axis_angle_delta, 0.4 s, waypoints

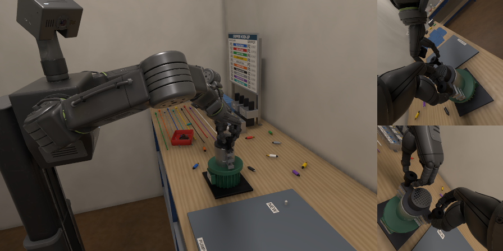R 562 -57 220, -2 -1 -100, 96 27 -2, 26, tips 11 20 104, 20 59 105, 5 58 105, -8 35 47, -18 35 43. L 564 51 220, 0 1 -100, -10 99 1, 25, tips 11 -20 105, 19 -59 105, 4 -57 104, -9 -35 47, -18 -35 43. Base. Camera 285 -818 604, 17 91 -37, 97 -22 -9

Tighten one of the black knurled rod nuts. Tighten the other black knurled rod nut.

right position: 0.1 -0.1 0.2; rotation: 0.02 -0.01 1.00 53.0; gripper: 3.6; thumb: 0.1 -0.4 0.0; index: 0.0 0.5 0.0; middle: 0.0 0.6 0.0; ring: 0.0 -0.1 0.6; little: 0.1 -0.2 0.6
left position: -0.1 0.0 0.1; rotation: -0.01 -0.01 1.00 43.6; gripper: 3.6; thumb: 0.1 0.4 0.0; index: 0.0 -0.4 0.1; middle: 0.1 -0.6 0.1; ring: 0.0 0.1 0.6; little: 0.0 0.2 0.5
base: 0.0 0.0 0.0
